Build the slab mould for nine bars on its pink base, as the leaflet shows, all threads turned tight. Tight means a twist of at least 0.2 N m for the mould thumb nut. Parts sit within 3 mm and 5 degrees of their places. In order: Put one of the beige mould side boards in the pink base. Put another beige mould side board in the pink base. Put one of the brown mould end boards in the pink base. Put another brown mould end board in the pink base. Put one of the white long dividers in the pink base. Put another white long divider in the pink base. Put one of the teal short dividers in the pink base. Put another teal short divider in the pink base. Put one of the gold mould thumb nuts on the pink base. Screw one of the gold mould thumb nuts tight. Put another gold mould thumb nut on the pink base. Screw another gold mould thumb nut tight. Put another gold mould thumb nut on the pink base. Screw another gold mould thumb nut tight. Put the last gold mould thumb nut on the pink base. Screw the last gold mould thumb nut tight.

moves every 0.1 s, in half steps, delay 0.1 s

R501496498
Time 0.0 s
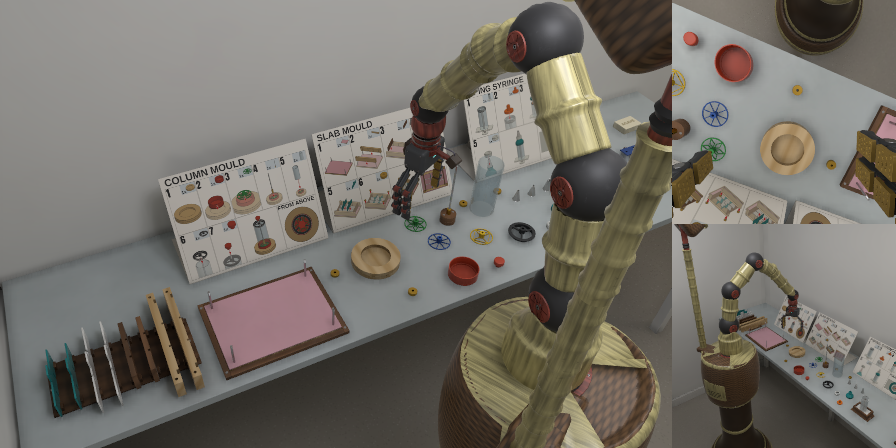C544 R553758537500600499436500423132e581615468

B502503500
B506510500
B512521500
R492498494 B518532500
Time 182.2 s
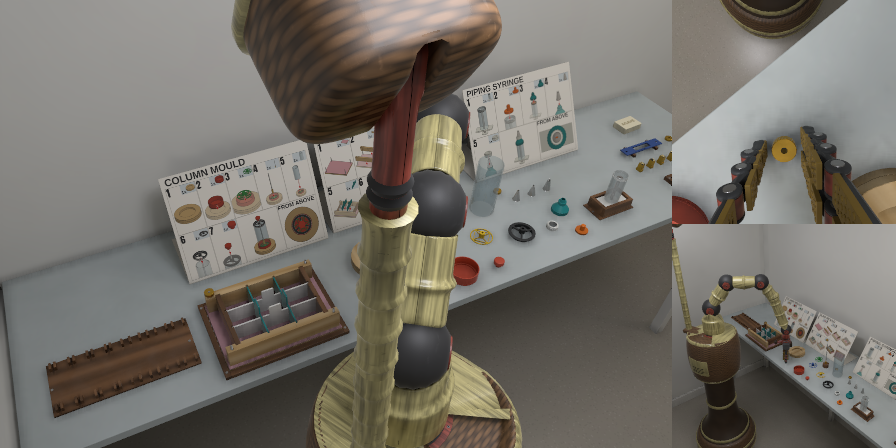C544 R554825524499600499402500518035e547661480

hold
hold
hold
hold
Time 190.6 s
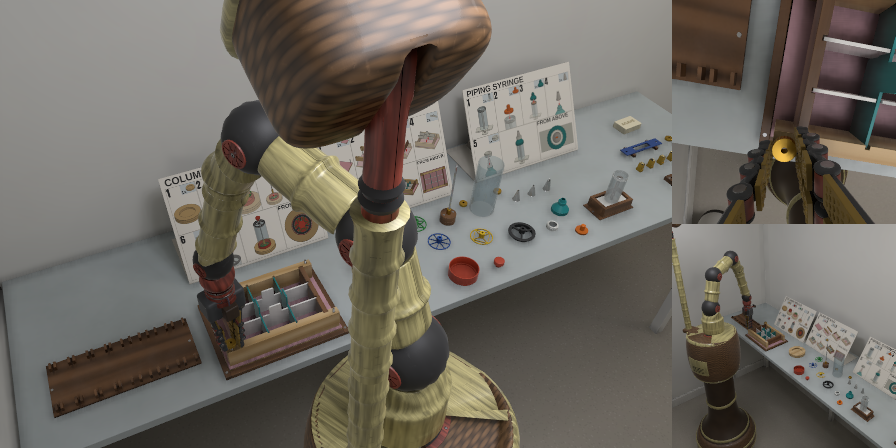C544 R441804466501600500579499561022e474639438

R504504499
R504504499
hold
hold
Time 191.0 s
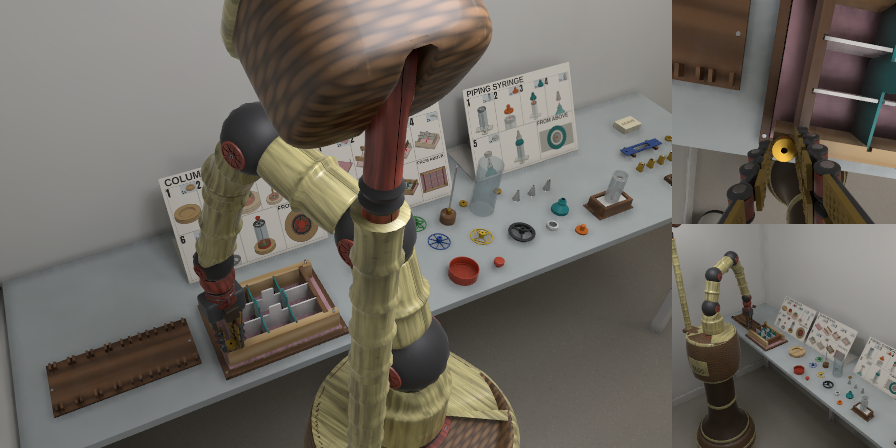C544 R441805466501600500579499561022e473640439

hold
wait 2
R502498500
hold
R504498499
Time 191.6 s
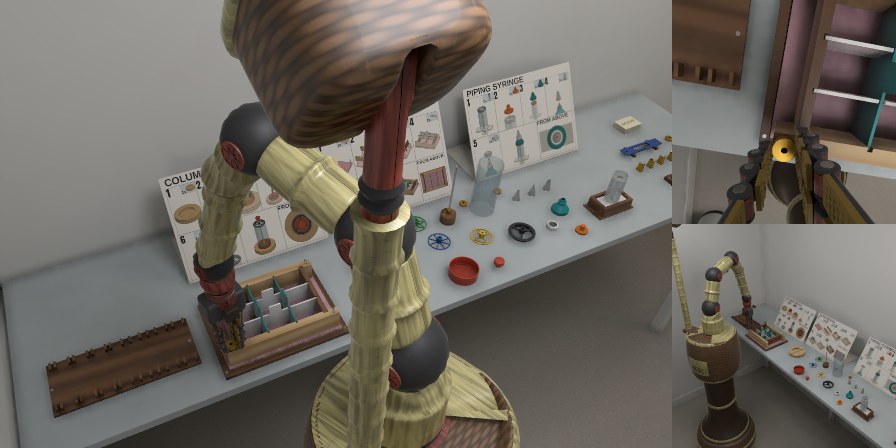C544 R440805466501600500579499561022e473640439

R504496499
hold
hold
R502502501
R502504501498508500500
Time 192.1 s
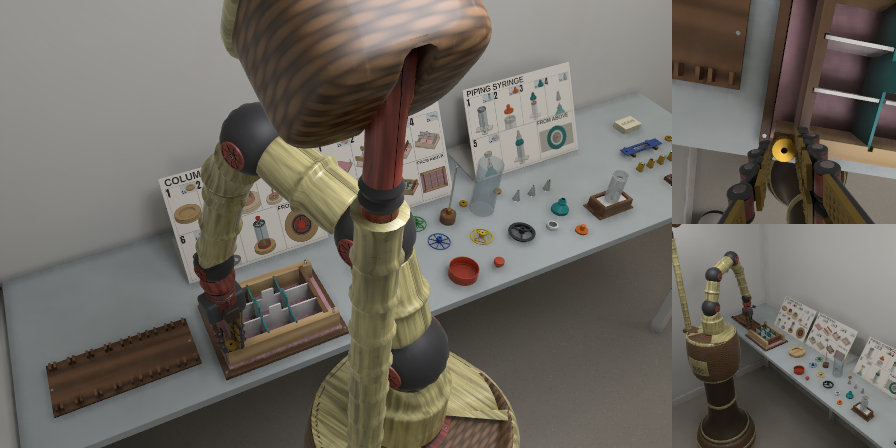C544 R441805466501600500579499561022e473640439

R502504501499550502500
R502500501500596502500
R502500501500624502500
R502500501500630500500
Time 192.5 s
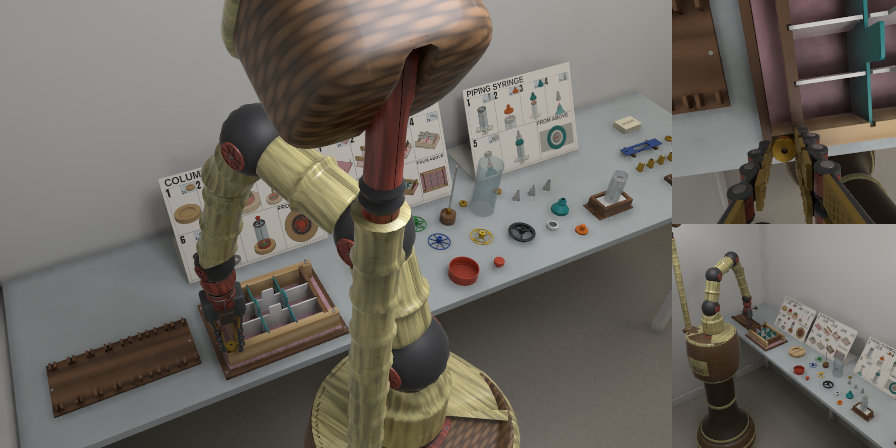C544 R441806466501600500597499523022e473641439

R502500501500630500500
R502500501500630500500
R502500501500630500500
R504500501500630500500
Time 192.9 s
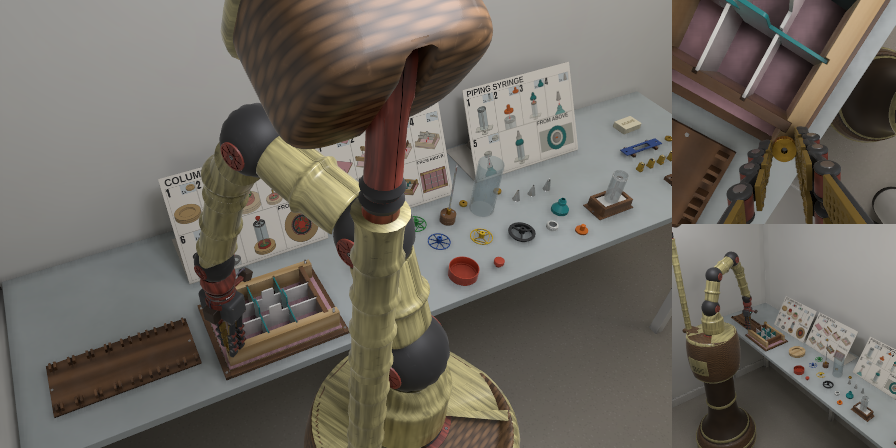C544 R441806466501600500579499438022e473641440

R504500501500630500500
R504500501500632500500
R504500501500632500500
R504500501500630500500
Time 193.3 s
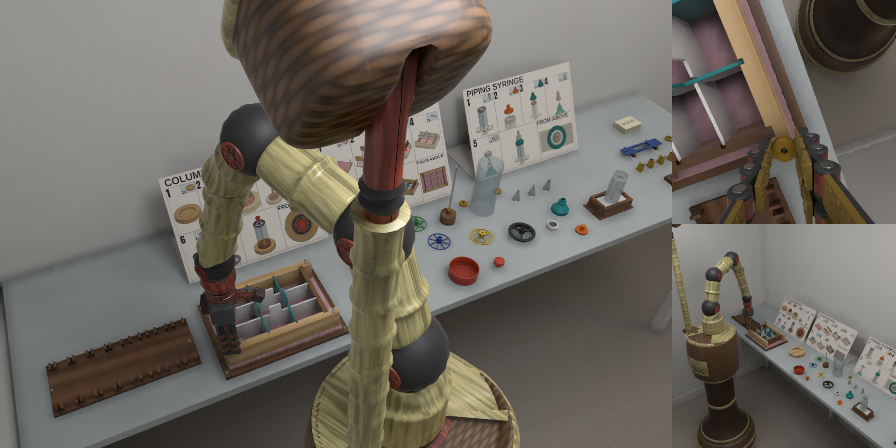C544 R441806467501600499500499400022e473641440

R504500501500630500500
R504500501500630500500
R506500501500630500500
R506500501500630500500
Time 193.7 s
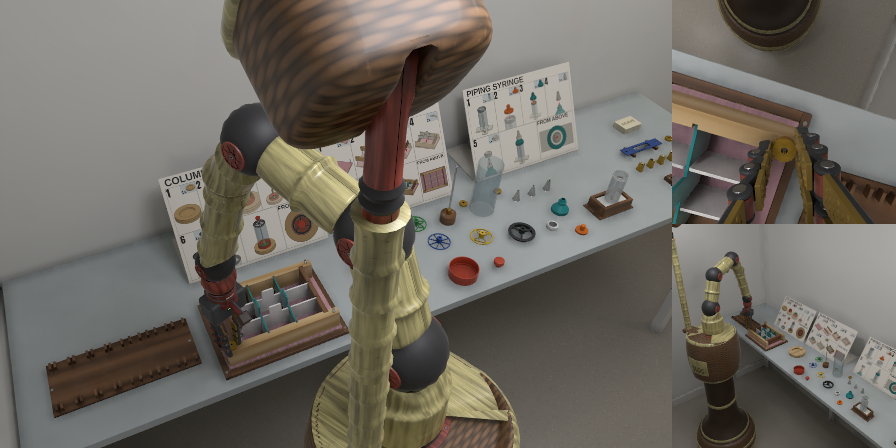C544 R441806467500600499422500437022e473641440

R506500499500630500500
R504500499500630500500
R504500499500630500500
R504500499500630500500
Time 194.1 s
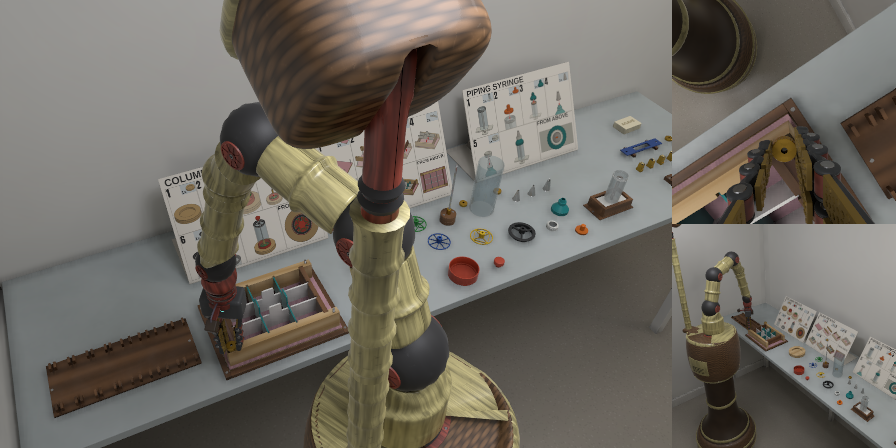C544 R441806467500600500402500521022e473641440

R504500499500630500500
R504500499500630500500
R504500499500630500500
R504500499500630500500
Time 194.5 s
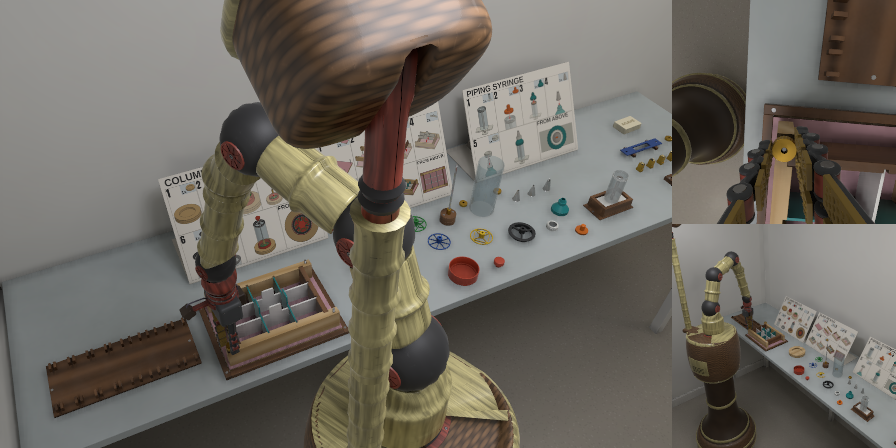C544 R441806466500600500456500590022e473641440

R504500499500632500500
R502500500500624500500
R502498500500580500500
R504498499500534500500
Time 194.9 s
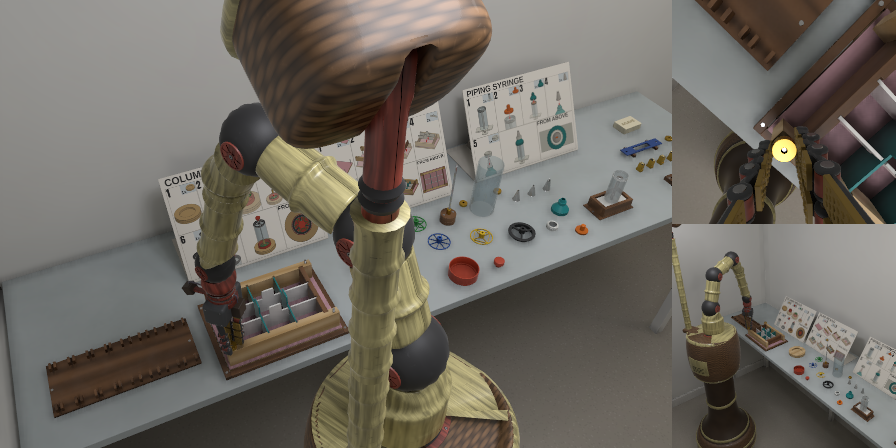C544 R441806466501600500539500592022e473641440

hold
hold
R504500499498500500510
R504500499498500500507
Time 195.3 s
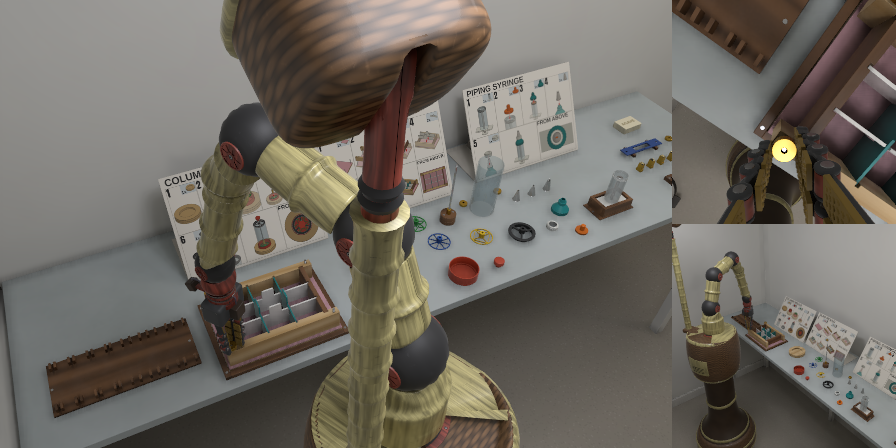C544 R441806466500600500545500589022e473640439

hold
hold
R502498500500500500500
hold
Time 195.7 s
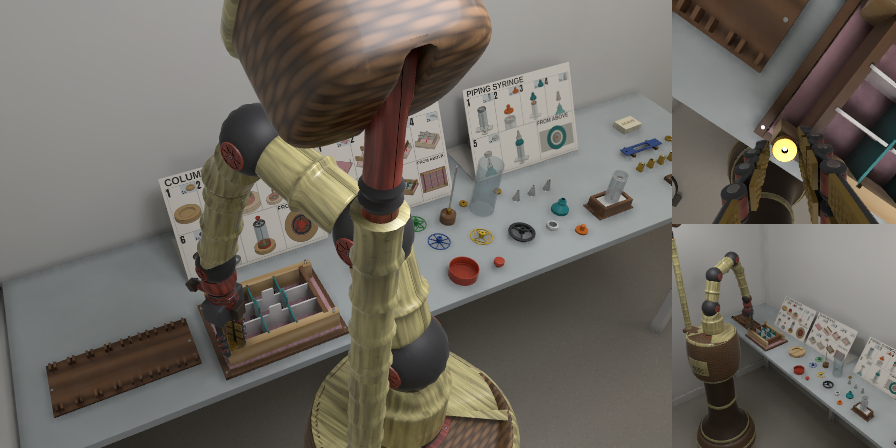C544 R441807466501600499545500589029e473641440

R502496501500492500500
R504496501500450500500
R504494501500404500500
R504494499500376500500
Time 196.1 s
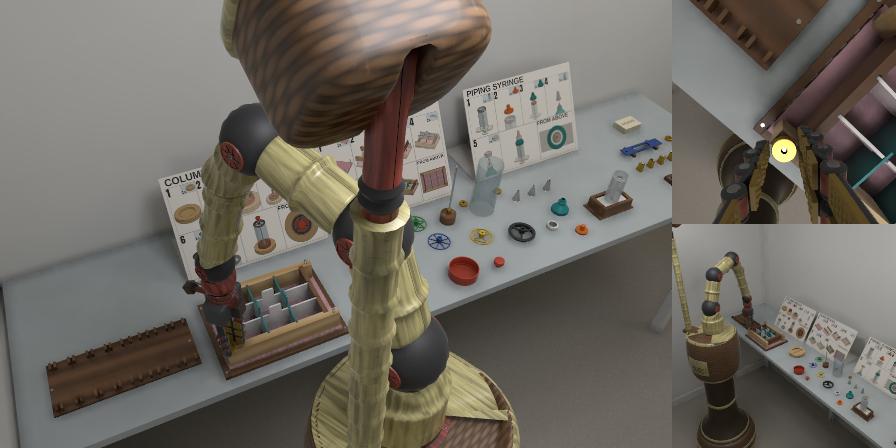C544 R441806466501600500525500597029e473641440

R502496500500372500500
R502496500500370500500
R502496501500370500500
R504496501498370500500
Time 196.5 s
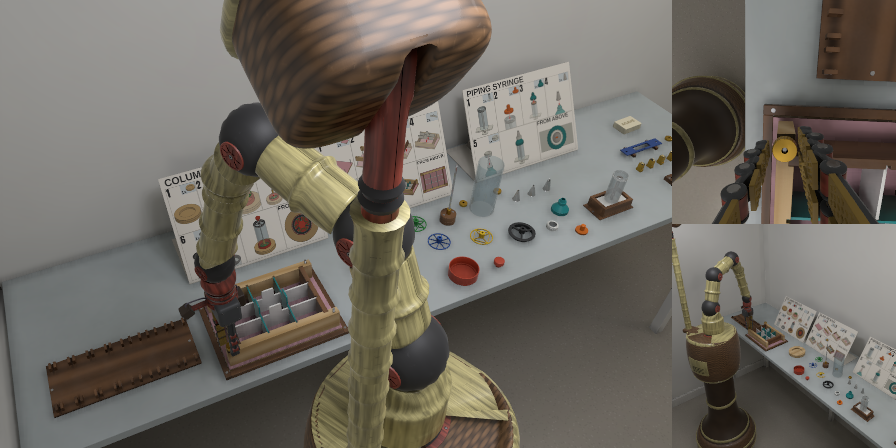C544 R441806466501600500440500580029e473640439

R504498501498372500500
R504498501500372500500
R502498501500370500500
R502496500500370500500
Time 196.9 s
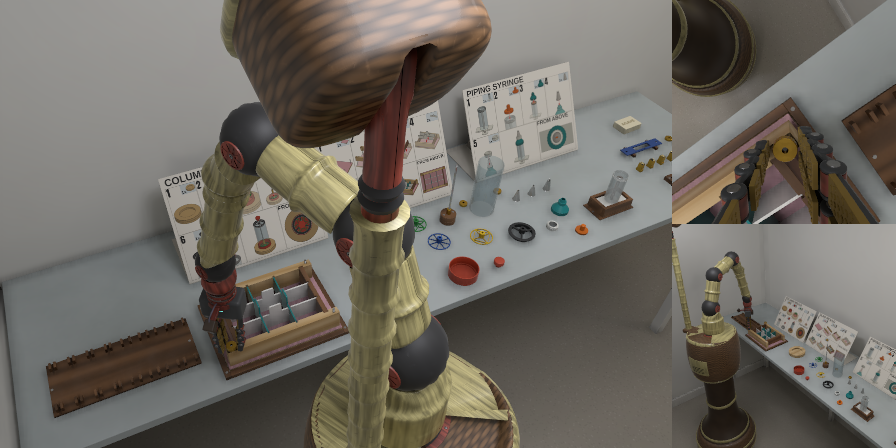C544 R441806467501600500400501503029e473640440

R502496501500370500500
R504496499500372500500
R502498501500372500500
R502498501498370500500
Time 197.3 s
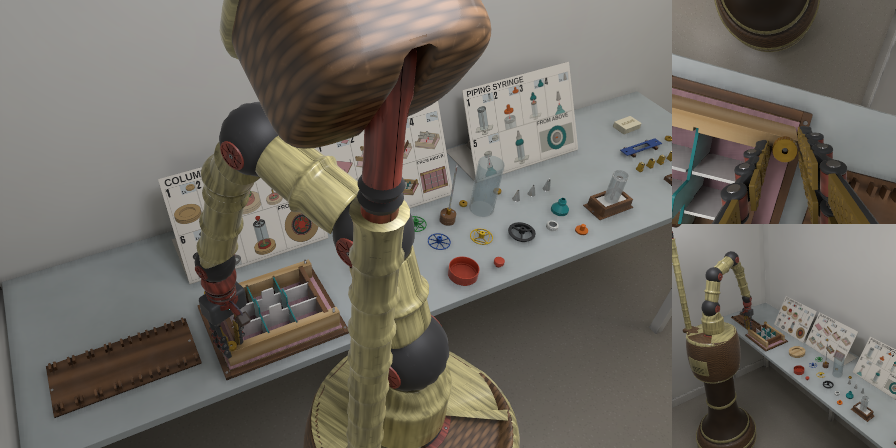C544 R441806466501600500435500424029e473640440

R502498501498370500500
R502496500500370500500
R504496499500372502500
R502496500500372502500
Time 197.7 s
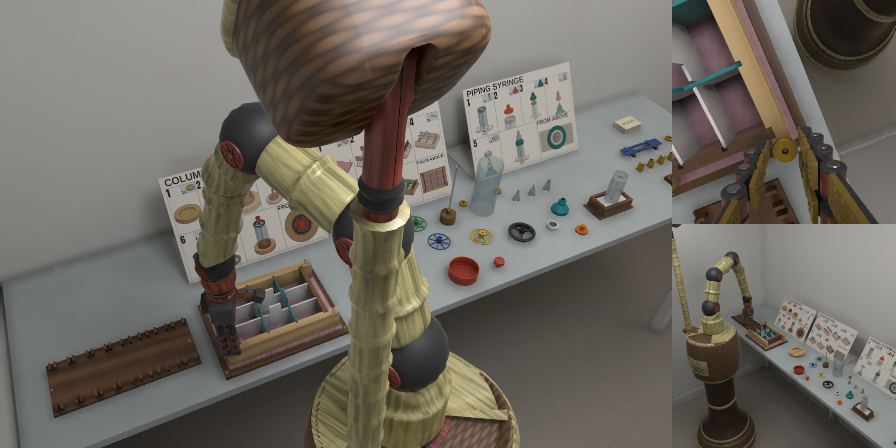C544 R441806467501600500520499402029e473641440

R502498500500370500500
R502498500500370500500
R502498500500370500500
R502496500500372502500
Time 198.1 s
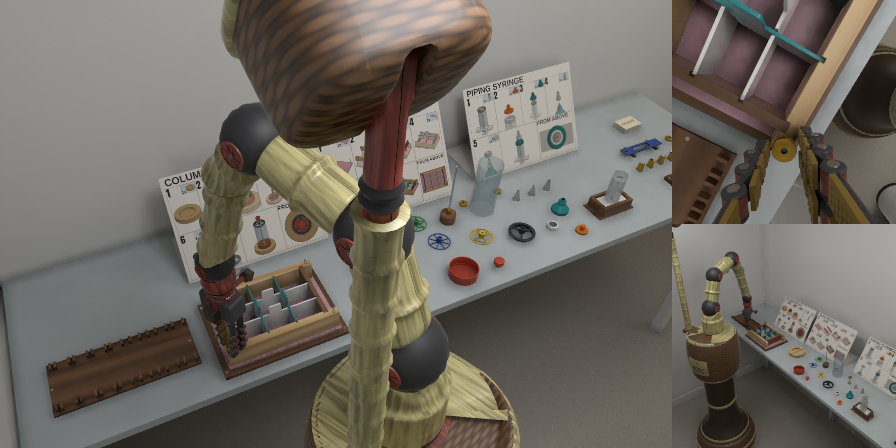C544 R441806467501600499589499454029e473641440

R502496500500370502500
R504496499500370500500
R504498499500378500500
R502498500500422500500
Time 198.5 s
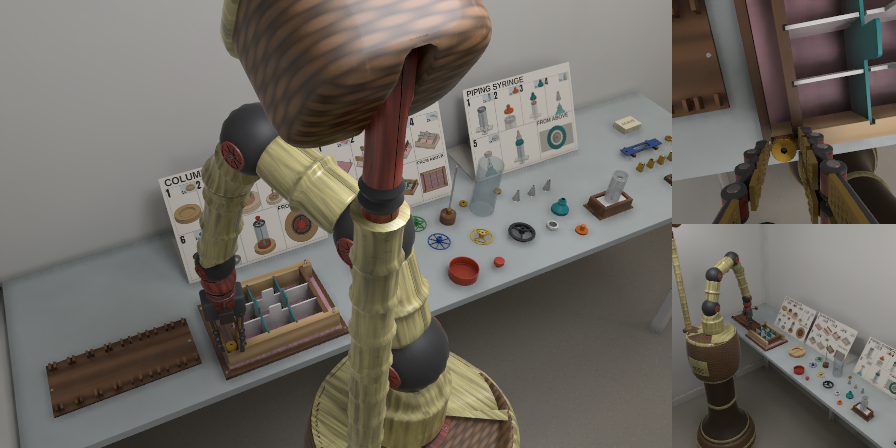C544 R441806466501600500591500541029e473641440

R502498500500468500500
hold
hold
R504496501500500502482
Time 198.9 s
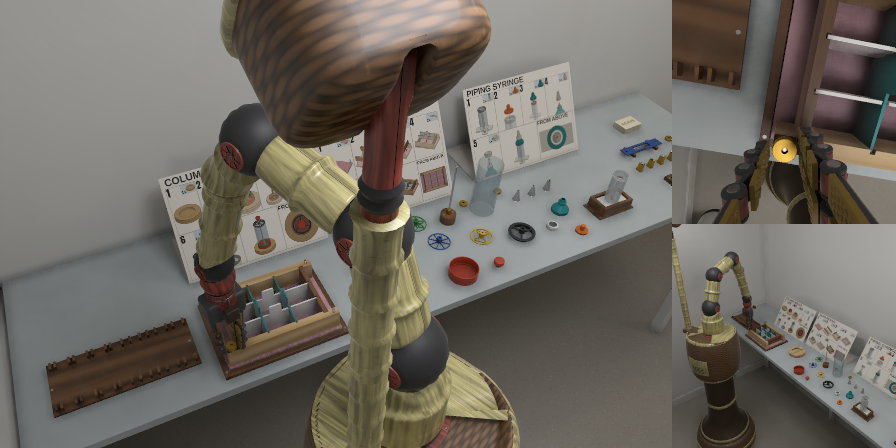C544 R440806466501600500579500562029e473641440

hold
hold
hold
hold
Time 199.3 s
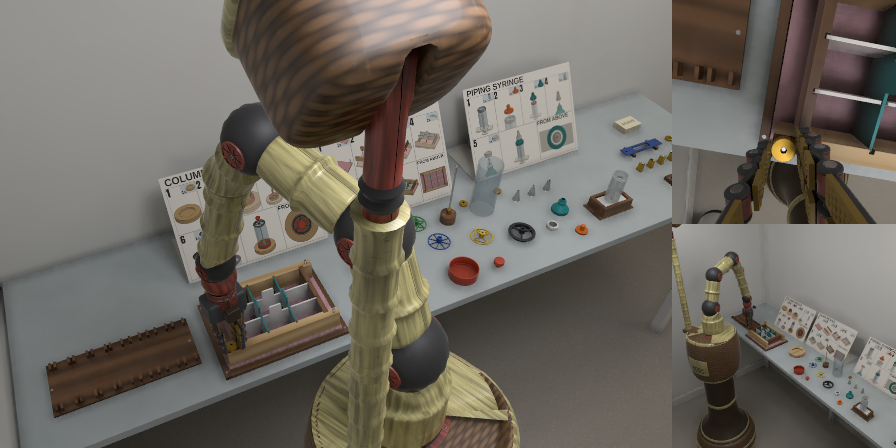C544 R441806466500600500579500562024e473640440

hold
hold
hold
R502496500500508500500
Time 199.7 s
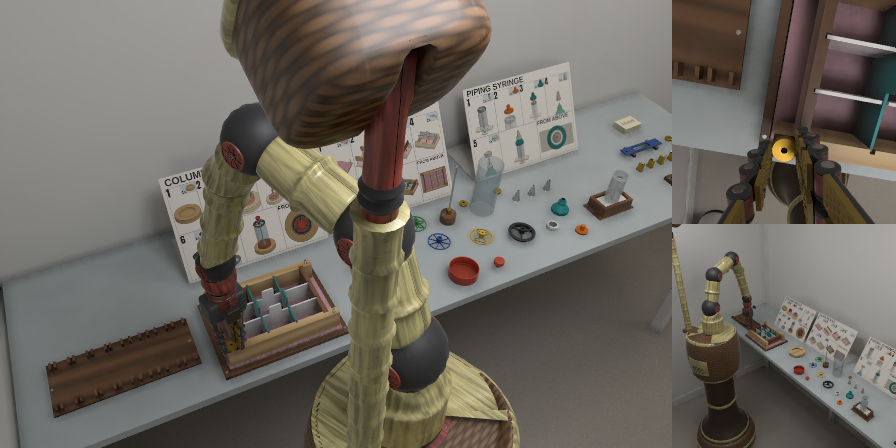C544 R441806466500600500579500562023e473640440

R502496501500550500500
R502496501500596500500
R502496501500624500500
R502496501500630500500
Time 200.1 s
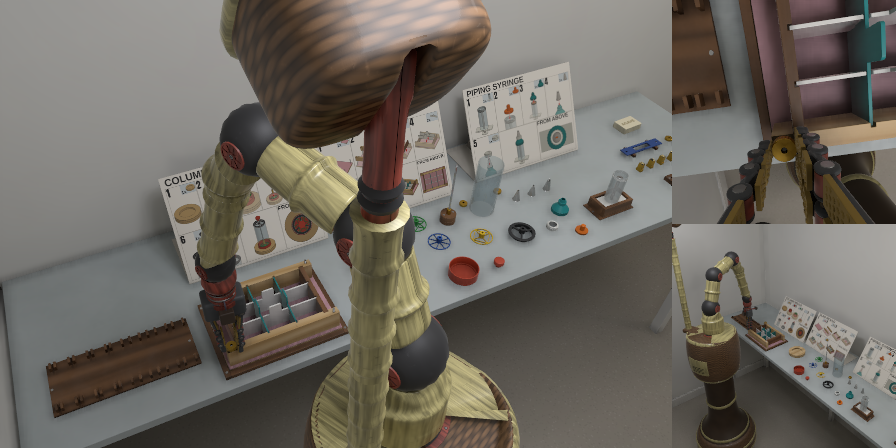C544 R441806466500600500599500512022e473641440

R502496501500630500500
R504496501500630500500
R504496501500630500500
R504496501500630500500
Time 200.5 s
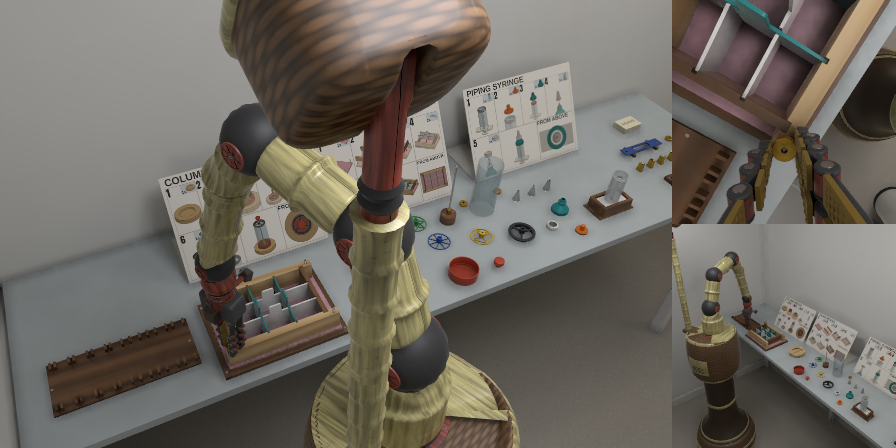C544 R441806466500600500578500438022e473641440

R504496501500628500500
R504496501500628500500
R504496501500630500500
R504496501500630500500
